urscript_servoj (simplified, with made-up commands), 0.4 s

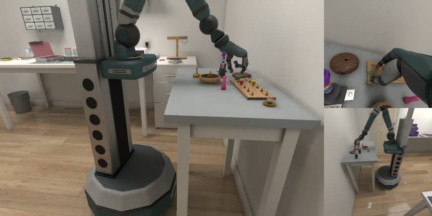R joints -3 18 129 -8 26, 557 51 851, 11 27 -96, 95 -31 2, 17, tips 15 25 124, 16 69 125, 6 44 74. Torso joints 526. Base. Camera 477 -845 1033, -27 88 -39, 96 28 -3
servoj([-0.0449, 0.3095, 2.2582, -0.1458, 0.4605])
rq_move(211)
set_thumb([0.015, 0.025, 0.124])
set_index([0.016, 0.069, 0.125])
set_middle([0.006, 0.044, 0.074])
set_torso([0.526])
set_base([0.000, 0.000, 0.0000])

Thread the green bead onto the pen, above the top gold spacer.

servoj([-0.0505, 0.3424, 2.2366, -0.1576, 0.4581])
rq_move(229)
set_thumb([0.015, 0.031, 0.123])
set_index([0.016, 0.063, 0.124])
set_middle([0.006, 0.044, 0.072])
